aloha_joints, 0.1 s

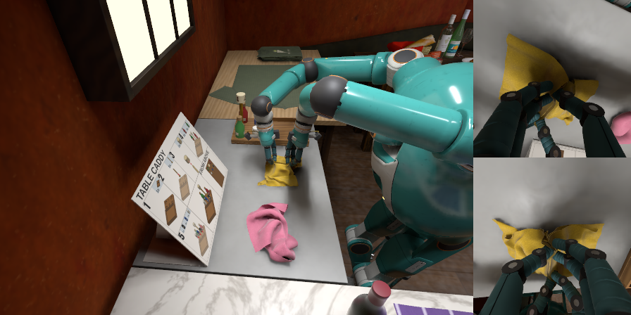R joints 84 46 -72 88 91 -89 154, 472 -125 50, -18 1 -98, -8 -100 1, 0, tips 0 -6 146, 12 8 145, -12 7 147. L joints 120 11 -105 89 -85 60 -153, 395 -120 51, 17 2 -99, -27 96 -3, 0, tips 0 8 146, 12 -7 146, -12 -6 148. Torso joints 461. Base. Camera 484 719 711, 11 -78 -61, -99 -11 -4
[2.087, 0.195, -1.839, 1.558, -1.491, 1.044, -2.670, 0.00, 0.000, 0.008, 0.146, 0.012, -0.007, 0.146, -0.012, -0.006, 0.148, 1.470, 0.795, -1.248, 1.532, 1.581, -1.551, 2.684, 0.00, 0.000, -0.006, 0.146, 0.012, 0.008, 0.145, -0.012, 0.007, 0.147, 0.461, 0.000, 0.000, 0.000]

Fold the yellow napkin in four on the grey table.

[2.107, 0.213, -1.815, 1.569, -1.465, 1.068, -2.683, 0.00, 0.000, 0.000, 0.142, 0.012, -0.004, 0.145, -0.012, 0.003, 0.144, 1.490, 0.805, -1.231, 1.541, 1.603, -1.580, 2.689, 0.00, 0.000, 0.010, 0.137, 0.012, 0.001, 0.142, -0.012, -0.007, 0.141, 0.462, 0.000, 0.000, 0.000]
